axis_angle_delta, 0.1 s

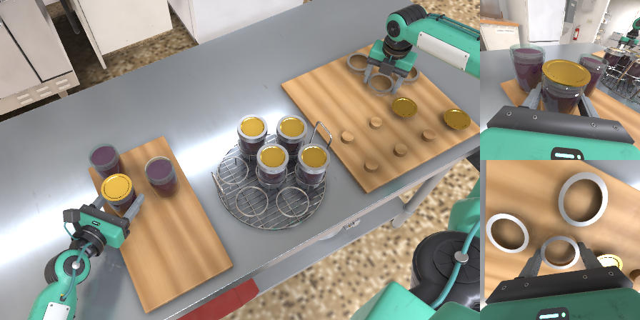R 411 -789 29, 1 1 -100, -98 -19 -1, 73. L 676 -89 55, 33 -91 -24, -94 -34 0, 65. Base. Camera 194 31 882, 35 -38 -86, -75 -66 -2

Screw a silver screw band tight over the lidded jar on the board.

right position: 0.2 0.9 2.8; rotation: 0.02 0.02 1.00 3.0; gripper: 6.0
left position: 0.0 0.0 0.0; rotation: -0.92 -0.40 0.07 0.1; gripper: 5.0
base: 0.0 0.0 0.0
